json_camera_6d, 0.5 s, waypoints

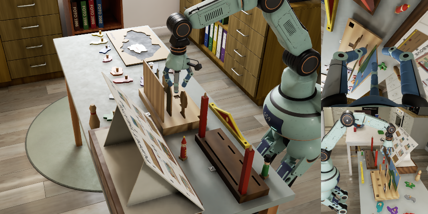R 64 -83 1470, 0 81 59, -92 24 -33, 42, tips 0 -29 146, 25 15 147, -25 14 146. Base. Camera 1878, 1 -82 -58
{"arm": {"position": [0.064, -0.083, 1.470], "rotation": [0.403, 0.544, -0.736, -0.915, 0.236, -0.327], "gripper": 0.042, "thumb": [0.000, -0.029, 0.146], "index": [0.025, 0.015, 0.147], "middle": [-0.025, 0.014, 0.146]}, "base": [0.000, 0.000, 0.000]}

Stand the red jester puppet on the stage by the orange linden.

{"arm": {"position": [0.086, 0.032, 1.384], "rotation": [0.428, 0.530, -0.732, -0.904, 0.243, -0.353], "gripper": 0.042, "thumb": [0.000, -0.029, 0.146], "index": [0.024, 0.015, 0.147], "middle": [-0.025, 0.014, 0.146]}, "base": [0.000, 0.000, 0.000]}
